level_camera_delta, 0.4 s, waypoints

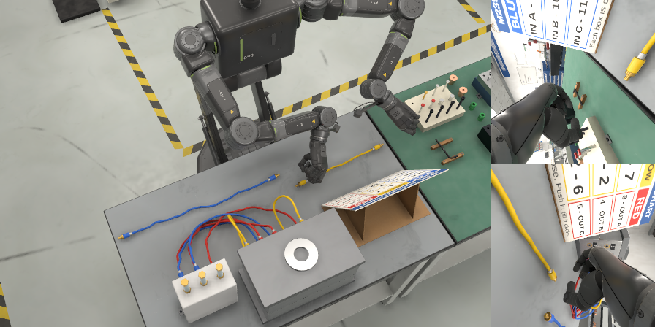R 193 1687 888, -62 71 -34, 47 0 -88, 12, tips 17 28 107, 18 66 108, 6 44 74, -10 40 66, -22 39 60. L 582 1654 1086, 64 71 30, -42 0 91, 12, tips 17 -28 106, 17 -66 107, 6 -44 74, -10 -40 66, -22 -39 60. Base. Camera 1745, -1 87 49, 100 1 0

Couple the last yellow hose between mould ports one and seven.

R500510500500502500501t500500500i500500500m500500500r500500500l500500499 L507504506500498499499t500501500i500500500m500500500r500500500l501500500 B500500500
